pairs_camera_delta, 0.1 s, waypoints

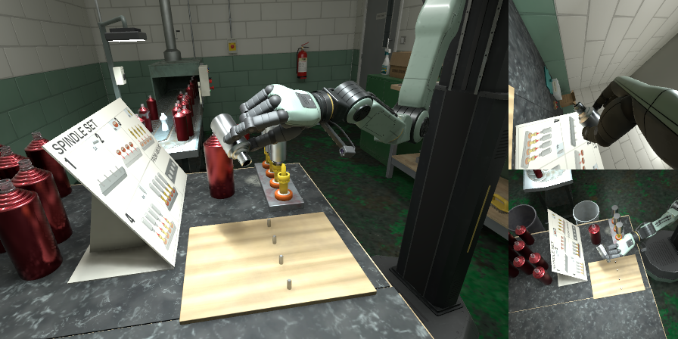R -28 -50 519, -88 45 17, -30 -24 -92, 22, tips 19 28 148, 20 84 150, 8 54 76, -13 52 68. Base. Camera 391, -4 -91 -41

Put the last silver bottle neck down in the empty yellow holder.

position x=+27 y=-12 z=+43 rotation rx=+19.4 ry=+7.2 rz=+7.2 grip=-15 thumb thumb_x=+2 thumb_y=+28 thumb_z=-8 index index_x=+4 index_y=-27 index_z=-8 middle middle_x=+0 middle_y=-1 middle_z=+1 ring ring_x=+0 ring_y=+0 ring_z=+0 | base forward=+0 left=+0 turn_left=+0.0
